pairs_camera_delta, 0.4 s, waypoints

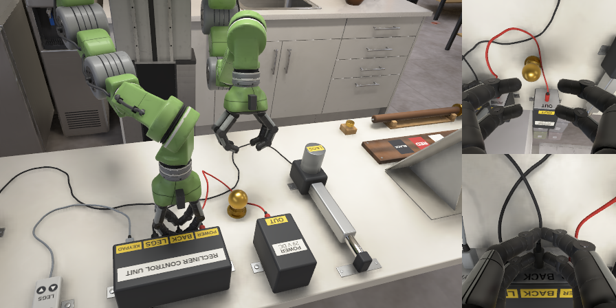R -111 154 720, -6 81 58, 96 -13 27, 0, tips 19 -2 146, 18 7 147, -18 11 146, -18 -13 146. L 31 -10 788, -1 94 35, 95 -10 29, 40, tips 18 28 131, 18 -28 131, -18 -28 131, -18 28 131. Base. Camera 630, 7 -78 -62

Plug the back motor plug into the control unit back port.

R: position x=+1 y=+1 z=+1 rotation rx=+0.1 ry=-0.1 rz=-0.1 grip=+26 thumb thumb_x=+0 thumb_y=-20 thumb_z=+1 index index_x=+0 index_y=+15 index_z=-1 middle middle_x=+0 middle_y=+10 middle_z=+1 ring ring_x=+0 ring_y=-8 ring_z=+1 | L: position x=+0 y=+0 z=+0 grip=-1 thumb thumb_x=+0 thumb_y=+0 thumb_z=+0 index index_x=+0 index_y=+0 index_z=+0 middle middle_x=+0 middle_y=+0 middle_z=+0 ring ring_x=+0 ring_y=+0 ring_z=+0 | base forward=+0 left=+0 turn_left=+0.0
